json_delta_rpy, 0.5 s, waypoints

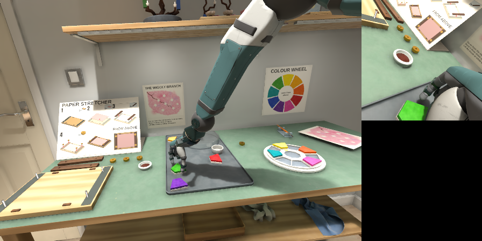R 702 129 36, 0 12 -99, 100 0 0, 36, tips 16 12 125, 15 83 126, 6 44 74. Base. Camera 212 423 406, 79 -53 -31, -57 -82 -6

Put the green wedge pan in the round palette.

{"arm": {"position": {"x": 0.1, "y": 0.1, "z": -12.1}, "rotation": {"roll": 0.0, "pitch": -0.1, "yaw": 0.0}, "grip": 0.36, "thumb": {"thumb_x": 0.0, "thumb_y": 2.0, "thumb_z": 0.0}, "index": {"index_x": 0.0, "index_y": -2.5, "index_z": 0.0}, "middle": {"middle_x": 0.0, "middle_y": 0.0, "middle_z": 0.1}}, "base": {"forward": -0.1, "left": 0.0, "turn_left": 0.0}}
